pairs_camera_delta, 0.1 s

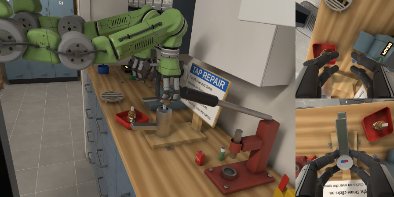R 63 -2 812, -6 92 38, -30 -38 87, 19, tips 19 -17 146, 18 18 146, -18 17 146, -18 -17 145. L -13 -90 1000, -6 92 39, 74 -22 64, 27, tips 18 21 147, 18 -21 147, -18 -22 147, -18 22 147. Base. Camera 477, 6 -92 -39

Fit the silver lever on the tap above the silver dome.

R: position x=+0 y=+0 z=+0 rotation rx=+0.4 ry=+0.4 rz=+0.4 grip=-14 thumb thumb_x=-1 thumb_y=+26 thumb_z=-13 index index_x=+1 index_y=-38 index_z=-22 middle middle_x=+1 middle_y=-36 middle_z=-20 ring ring_x=+1 ring_y=+34 ring_z=-18 | L: position x=+0 y=+0 z=+0 grip=+1 thumb thumb_x=+0 thumb_y=+0 thumb_z=-1 index index_x=+0 index_y=+0 index_z=+0 middle middle_x=+0 middle_y=+1 middle_z=-1 ring ring_x=+0 ring_y=-1 ring_z=-1 | base forward=+0 left=+0 turn_left=+0.0
